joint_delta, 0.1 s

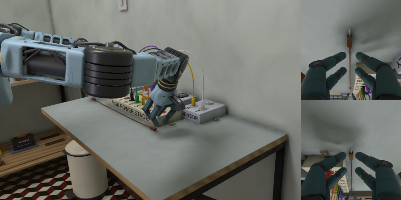R joints 74 57 -83 88 -75 71 26, 513 -225 852, 1 43 -90, -100 1 0, 17, tips 18 -17 131, 19 17 131, -19 17 131, -19 -17 131. L joints 90 58 -105 84 -63 66 16, 517 258 850, -1 -44 -90, 100 -1 0, 18, tips 18 17 131, 19 -17 131, -19 -17 131, -19 17 131. Torso joints 646. Base. Camera -4 -941 1199, 54 78 -30, 81 -58 -7

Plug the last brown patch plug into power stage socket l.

R500500500500500500500501t500500500i500501500m500500500r500500500 L481499496498497480492492t500495500i500504500m500505500r500496500 B500500500
